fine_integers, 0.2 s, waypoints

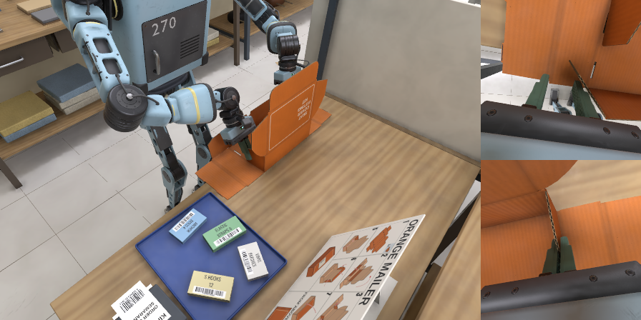R 474 -51 816, 51 1 -86, 1 -100 -1, 2. L 385 271 830, 25 -14 -96, -3 -99 14, 40. Base. Camera 965 -615 1582, -47 50 -73, 72 69 0
47425,-5095,81569,-30183,-96,-8294,213,38520,27051,83027,29744,-237,3773,3986,0,0,0

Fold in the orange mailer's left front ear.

47334,-5252,80980,-30343,-136,-8063,0,40200,24874,83826,29730,-211,3792,4000,-1,-2,-2
